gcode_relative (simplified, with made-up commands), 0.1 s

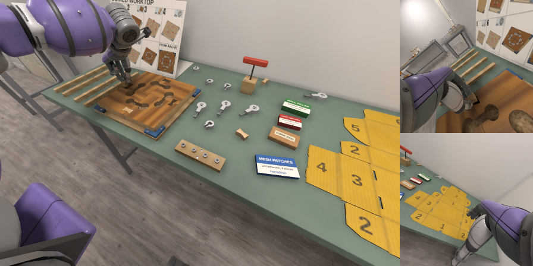R 277 -417 284, 0 0 -100, 99 -17 0, 96, tips 15 -12 123, 21 106 124, 4 106 125, -13 107 122. L 522 547 69, -1 1 -100, -6 -100 -1, 9, tips 15 -35 124, 24 -59 125, 7 -58 125, -10 -42 56. Base. Head 28 49. Camera 177 37 379, 58 31 -76, 47 -88 0

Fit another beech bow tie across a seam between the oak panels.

T2 G91 G1 X1.3 Y-0.4 Z-2.1 A0.0 B0.0 C0.0 S0.0
